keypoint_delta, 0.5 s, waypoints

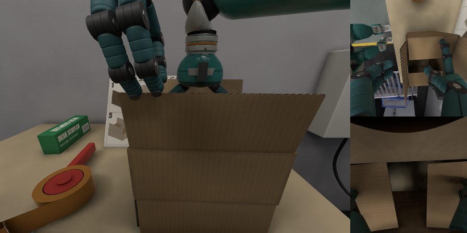R 50 124 288, 1 100 2, 100 -1 -3, 126, tips 0 -103 125, 12 104 127, -12 102 128. L -26 11 175, 18 98 3, 11 -5 99, 64, tips 0 41 145, 12 -40 146, -12 -40 147. Base. Head 0 20. Camera 301, 0 34 94, 100 0 0

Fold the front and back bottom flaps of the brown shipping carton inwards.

R501508501501499499501500499t500502501i500499500m500500500 L531484463515493511421510544t500500500i500499500m500499500 B500500500
